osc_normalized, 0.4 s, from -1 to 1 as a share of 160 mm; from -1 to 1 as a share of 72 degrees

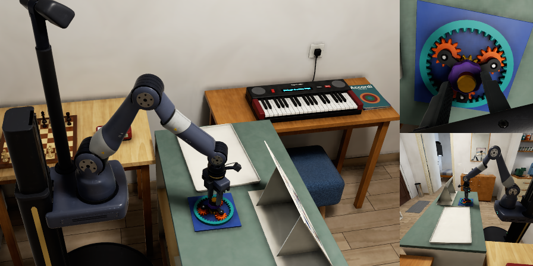R 497 -134 79, 0 0 -100, 42 -91 -1, 40. Base. Camera 140 -1382 1378, 18 77 -61, 98 -21 3

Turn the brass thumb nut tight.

[-0.079, 0.023, 0.444, -0.029, -0.089, 0.000, 0.27, 0.000, 0.000, 0.000]
